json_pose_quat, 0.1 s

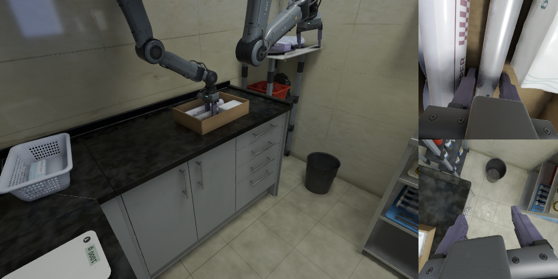R 303 -507 1175, 33 -29 -90, -38 -91 15, 76. L 337 -21 820, -1 1 -100, -73 -68 0, 42. Base. Camera -832 -62 1338, 86 4 -51, 2 -100 -6
{"right": {"position": [0.303, -0.507, 1.175], "rotation": [0.114, 0.959, -0.173, 0.191], "gripper": 0.076}, "left": {"position": [0.337, -0.021, 0.820], "rotation": [0.002, -0.917, 0.399, 0.008], "gripper": 0.042}, "base": [0.000, 0.000, 0.000]}

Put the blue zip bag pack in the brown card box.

{"right": {"position": [0.303, -0.506, 1.175]}, "left": {"position": [0.337, -0.021, 0.827]}}
